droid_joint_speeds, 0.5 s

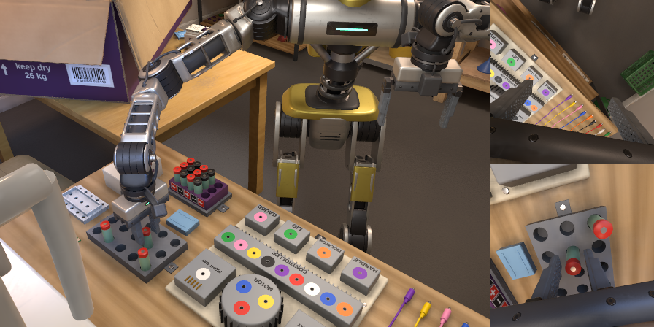R joints 54 53 -52 65 -112 89 -50, 501 -438 68, -1 0 -100, 82 -57 -1, 34. L joints 111 33 -89 105 110 -97 74, 392 99 322, 0 0 -100, 0 100 0, 110. Torso joints 420. Base. Camera 1165 -178 797, -79 -5 -62, -8 100 1

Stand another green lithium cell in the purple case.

[0.00, 0.00, 0.00, -0.01, 0.00, 0.00, -0.01, 0.87, 0.00, 0.00, 0.00, 0.00, 0.00, 0.00, 0.00, 0.00, 0.000, 0.000, 0.000, 0.000]
